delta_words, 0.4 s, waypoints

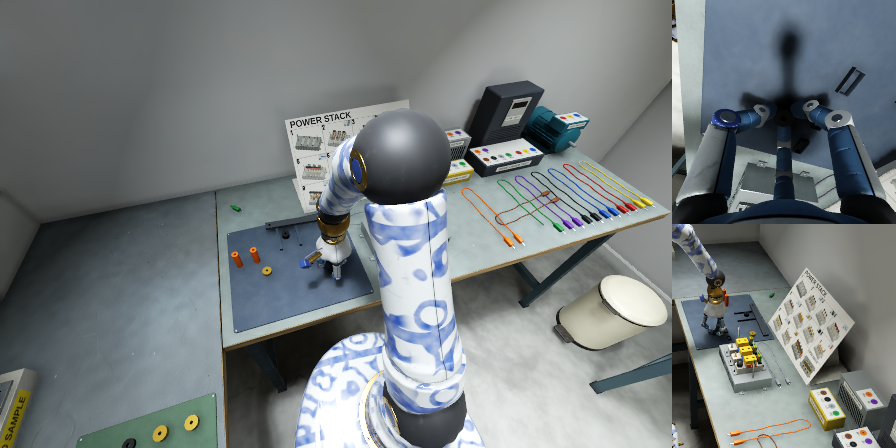R -7 676 418, -1 100 0, -19 -1 98, 18, tips 0 -17 146, 15 9 146, -15 9 146. Base. Camera 690, 0 76 65, 100 0 0

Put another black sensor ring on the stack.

R right 23 up 44 away 10 ccw 1 close 15t500507497i491494496m508495496 B500500500
